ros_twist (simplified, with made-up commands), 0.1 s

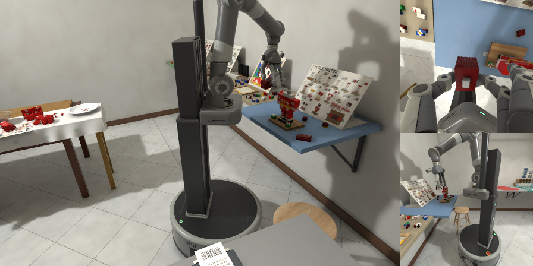R 310 313 1005, -8 0 -100, 62 -78 -5, 41, tips 0 -34 175, 30 98 175, 0 30 178, -30 95 176. Base. Camera 209 -1232 1427, -19 87 -45, 98 18 -7

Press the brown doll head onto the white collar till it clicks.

twist: {linear: {x: 0.138, y: -0.182, z: 0.087}, angular: {x: -0.10, y: -0.16, z: 1.35}}
gripper: {position: 0.026}
thumb: {thumb_x: 0.000, thumb_y: 0.000, thumb_z: 0.000}
index: {index_x: 0.000, index_y: 0.000, index_z: 0.000}
middle: {middle_x: 0.000, middle_y: 0.000, middle_z: 0.000}
ring: {ring_x: 0.000, ring_y: 0.000, ring_z: 0.000}
cmd_vel: {linear: {x: 0.000, y: 0.000}, angular: {z: 0.00}}
